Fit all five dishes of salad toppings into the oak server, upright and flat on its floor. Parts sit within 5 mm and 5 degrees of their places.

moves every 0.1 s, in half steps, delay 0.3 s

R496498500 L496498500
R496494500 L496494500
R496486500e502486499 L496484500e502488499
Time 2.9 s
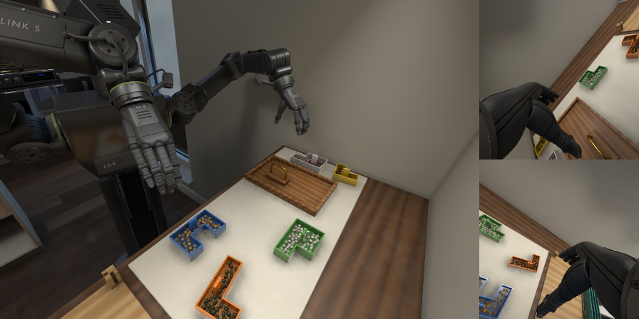C533 R469558329500600500562500421081t513490603i518589604m503590605r489590602l476588586e380504328 L541569408500600500438500579081t513510603i518411604m503410605r489410602l476412586e495540492

R497470499e503472501 L497470499e502472499
R498454501e503456501 L497454499e502456499
R498438501e501448502 L498438501e502446499
R497434502e500444500 L497432502e502444499
R496432500e500442500 L497432502e502442499
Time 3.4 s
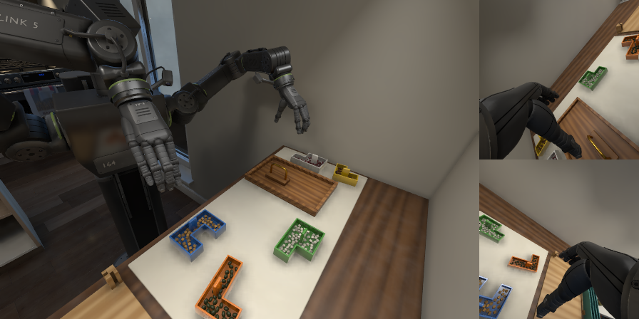C533 R468556329500600500562500421081t513490603i518589604m503590605r489590602l476588586e380502328 L541567408500600500438500579081t513510603i518411604m503410605r489410602l476412586e495538492

R496436500e500442500 L496436500e502442499
R497438499e500442500 L497438499e502442499
R497444499e503442501 L497442499e502444499
R497444499e503442501 L497444499e502444499
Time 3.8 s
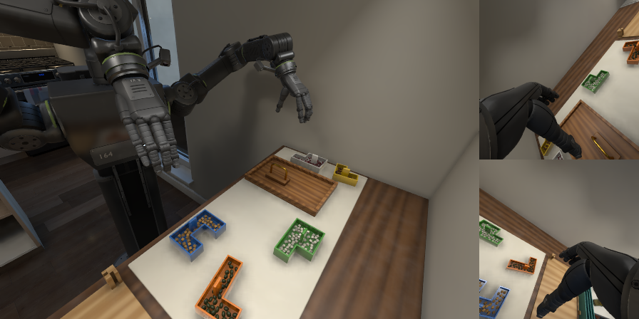C533 R469546329500600500562500421081t513490603i518589604m503590605r489590602l476588586e380494328 L541558408500600500438500579081t513510603i518411604m503410605r489410602l476412586e495530492

R496442500e502442499 L497440499e502442499
R497442502e502442499 L496440500e500442500
R496442500e502442499 L496440500e500442500
R496442500e503442501 L496442500e500442500
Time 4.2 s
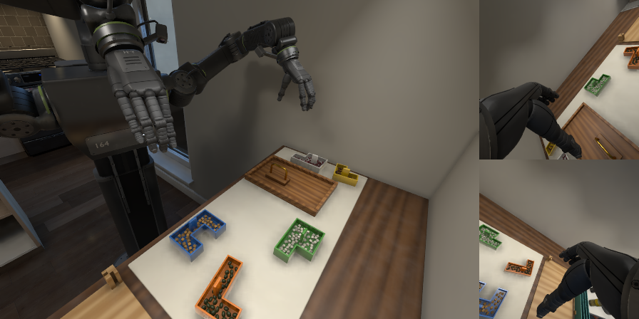C533 R469537329500600500562500421081t513490603i518589604m503590605r489590602l476588586e380485328 L541549408500600500438500579081t513510603i518411604m503410605r489410602l476412586e495521492

R496440500e501442502 L496440500e500442500
R496444500e503442501 L497444499e500444500
R496456500e503444498 L498454501e498446501
R496472500
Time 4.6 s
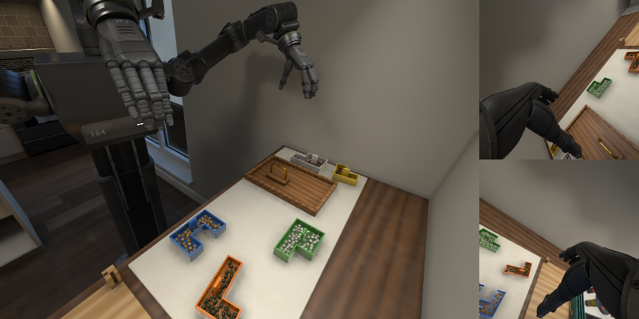C533 R469528329500600500562500421081t513490603i518589604m503590605r489590602l476588586e380476328 L541540408500600500438500579081t513510603i518411604m503410605r489410602l476412586e495512492

hold
L496494500
hold
hold
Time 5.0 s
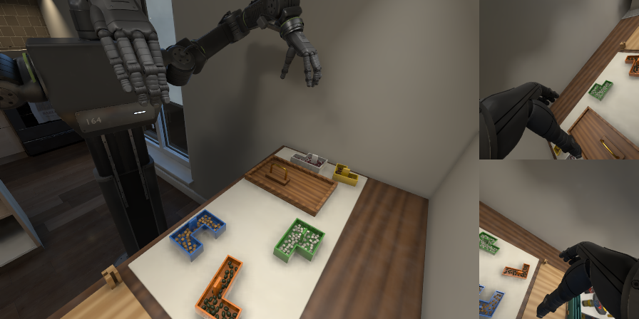C533 R468521329500600500562500421081t513490603i518589604m503590605r489590602l476588586e380468328 L541533408500600500438500579081t513510603i518411604m503410605r489410602l476412586e495504492

hold
Lr500504501
Li501500500m501500500r500524499l501513505
Li502500500r501551481l504539502
Lm502500500r502551460l506554482
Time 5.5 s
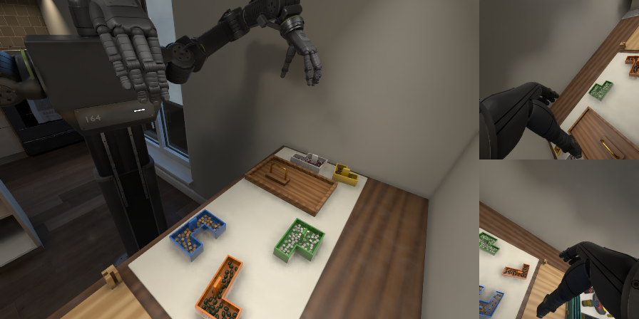C533 R468521329500600500562500421081t513490603i518589604m503590605r489590602l476588586e380467328 L541532408500600500438500579081t513510603i518411604m503410605r489410602l476412586e495503492

Lr503532456l505542462
Lr502509470l503518463
hold
Lr500499497l500499495
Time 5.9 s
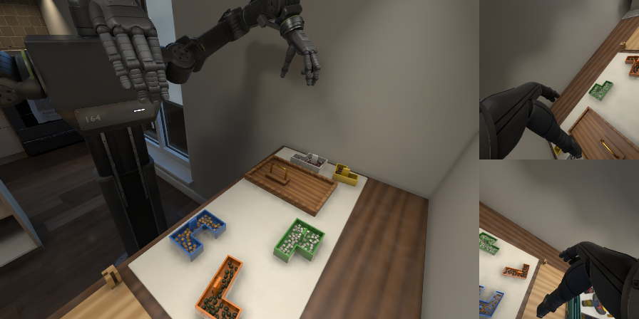C533 R468521329500600500562500421081t513490603i518589604m503590605r489590602l476588586e380467328 L541532408500600500438500579081t513510603i519411604m505410605r491464576l481459581e495503492

Lr500500498l500500497
L499504498497498502500l500500498
L503516493494494509500r500500499e515518498
L506534484489490516500e529538493
L512554471485486526500e547558485
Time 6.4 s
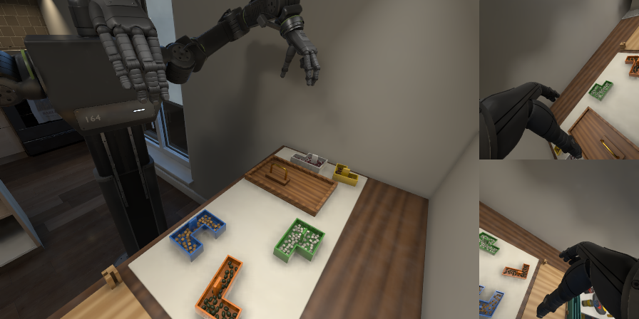C533 R468521329500600500562500421081t513490603i518589604m503590605r489590602l476588586e380467328 L541532408500600500438500579081t513511603i520411604m505410605r492466556l482467552e495503492

L513576454482482535500e559574474
L509594433481480545500e571590462
L498612407483478551500e583602440
L481624377486480556500e591608419
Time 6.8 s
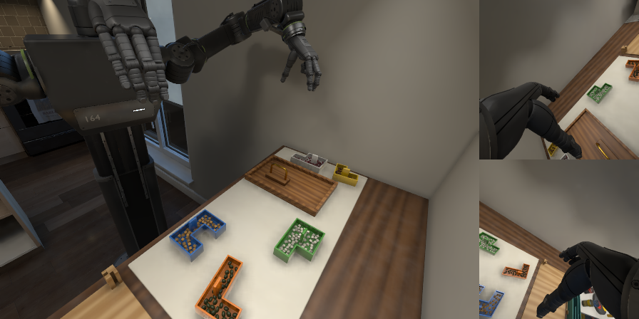C533 R468521329500600500562500421081t513490603i518589604m503590605r489590602l476588586e380467328 L542536406493600495435499576081t513511603i520411604m505410605r492466555l482467550e498507492

L460632348493482556500e594612391
L436636323500484557500e592606361
L407634304510488550500e584590333
L379626293518492540500e572566310
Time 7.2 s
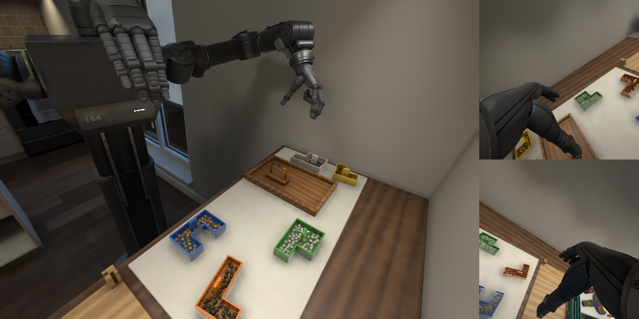C533 R469521329500600500562500421081t513490603i518589604m503590605r489590602l476588586e380467328 L543552393469594484429488569081t513511603i520411604m505410605r492466555l482467550e510522484

L355614293527496528500e556540285
R496498500 L341604305532498513500e535514274
L337592324535498495500e512486268
L347582348534496479500e488466276
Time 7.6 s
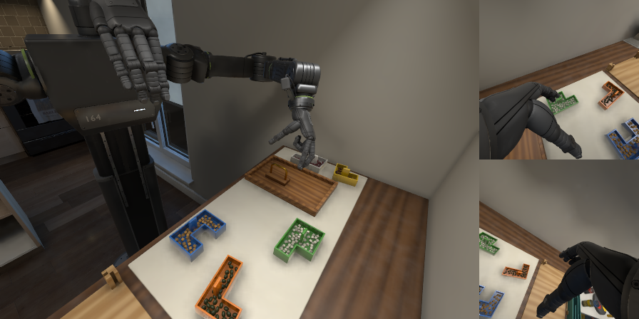C533 R469521329500600500562500421081t513490603i518589604m503590605r489590602l476588586e380467328 L531573365444581483431465563081t513511603i520411604m505410605r492466555l482467550e524537461

L365570372530496462500e466446285
Re503502498 L391560394524494452500e445430301
L416546411516494443500e430420322
L443532425506494439500e420416347
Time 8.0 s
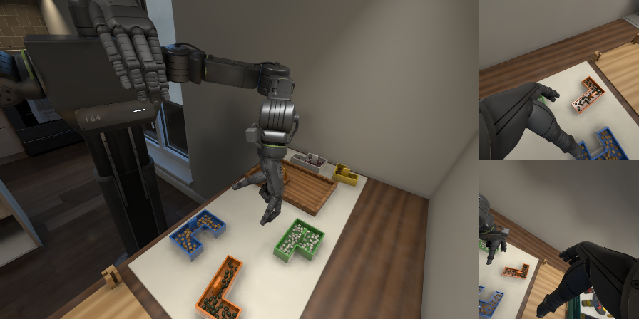C533 R469521329500600500562500421081t513490603i518589604m503590605r489590602l476588586e380467328 L507589336441580497432452555081t513511603i520411604m505410605r492466555l482467550e528538426

L468516438499496439500e416424371
L487504446494496442500e418430396
L498494456491496449500e424442418
L504490465492498458500e433454436
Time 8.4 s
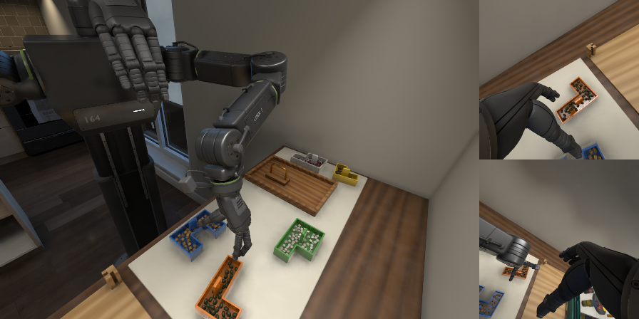C533 R468521329500600500562500421081t513490603i518589604m503590605r489590602l476588586e380467328 L493598321464593506419465548081t513511603i520411604m505410605r492466555l482467550e519527397

L505488473492498469500e451470456
L504490483494500480500e468482473
hold
L502498499
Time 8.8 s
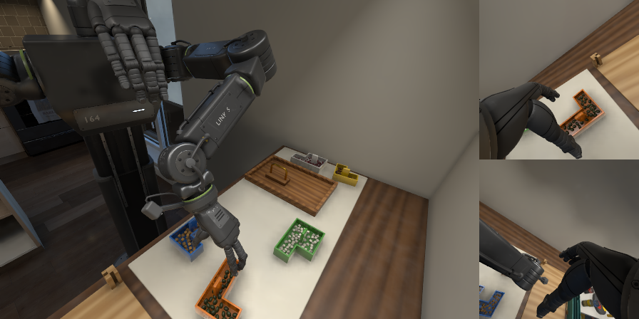C533 R468521329500600500562500421081t513490603i518589604m503590605r489590602l476588586e380467328 L492598313491600503412491547081t513511603i520411604m505410605r492466555l482467550e507517383

hold
hold
hold
hold
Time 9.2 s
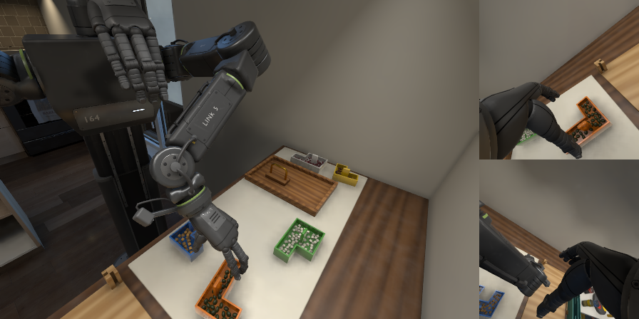C533 R468521329500600500562500421081t513490603i518589604m503590605r489590602l476588586e380466328 L493597311500600500412500547081t513511603i520411604m505410605r492466555l482467550e503514380

hold
L498498504
L496498505
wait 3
L498504501t500499500i500504501m500502500
